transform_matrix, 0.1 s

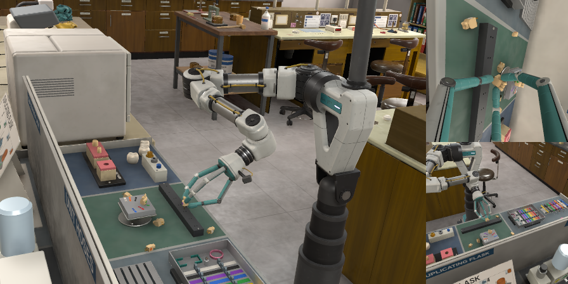R 524 16 55, 83 15 -54, 56 -30 77, 19, tips 0 -15 199, 15 7 199, -15 6 199. Base. Camera 925 1221 784, -33 -86 -39, -94 33 8
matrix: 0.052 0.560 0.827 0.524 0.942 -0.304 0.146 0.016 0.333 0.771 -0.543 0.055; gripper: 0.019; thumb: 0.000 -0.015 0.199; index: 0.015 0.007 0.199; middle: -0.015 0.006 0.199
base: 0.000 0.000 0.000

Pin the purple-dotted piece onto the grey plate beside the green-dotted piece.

matrix: -0.062 0.527 0.848 0.523 0.997 -0.010 0.079 0.018 0.050 0.850 -0.525 0.055; gripper: 0.003; thumb: 0.000 -0.013 0.198; index: 0.009 0.006 0.197; middle: -0.009 0.005 0.197
